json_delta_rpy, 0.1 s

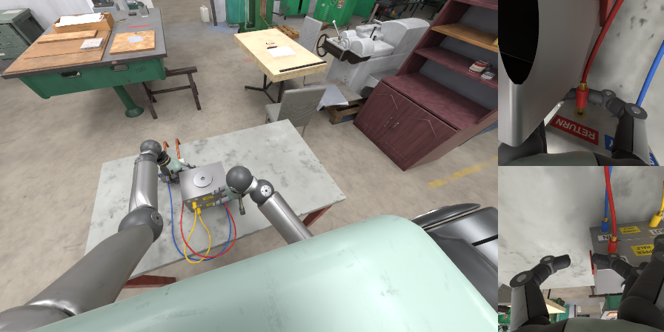R 437 -60 135, 28 1 -96, 0 100 1, 29, tips 0 -24 129, 23 102 129, 0 22 131, -23 99 133. L 637 177 38, -13 -27 -96, -25 94 -23, 10, tips 0 16 127, 23 -79 145, 0 -12 129, -23 -87 141. Base. Camera 125 -19 777, 55 -16 -82, -28 -96 0

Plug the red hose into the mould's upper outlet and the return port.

{"right": {"position": {"x": 4.1, "y": -20.8, "z": 5.1}, "rotation": {"roll": -0.1, "pitch": -1.4, "yaw": -0.9}}, "left": {"grip": 0.00}}
